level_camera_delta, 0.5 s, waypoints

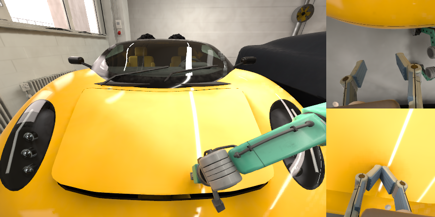R 131 453 334, -2 85 53, 100 0 3, 0. L -515 375 174, 0 100 0, 100 0 3, 56. Base. Head 0 26. Camera 1050, 0 44 90, 100 0 0

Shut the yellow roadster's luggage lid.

R500544512496500500500 L500500500 B500500500 E500500
